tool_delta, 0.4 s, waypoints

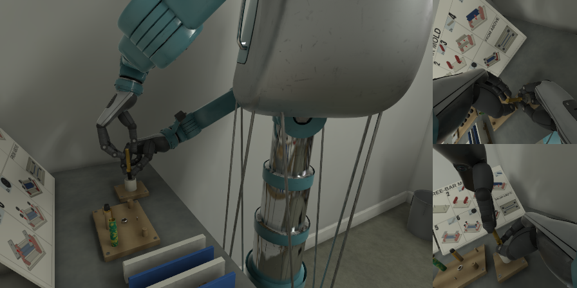R -210 296 616, -13 46 -88, -99 0 14, 0, tips 16 36 124, 17 57 125, 7 45 62. L -212 238 610, 35 93 -8, 81 -26 52, 17, tips 15 -31 124, 24 -63 125, 6 -63 125. Base. Camera 1157, 1 33 94, 100 -3 0

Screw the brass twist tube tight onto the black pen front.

R500501500500500500500t502518493i502483493m500500500 L498501501475526403500t500500500i500499500m500500500 B500500500
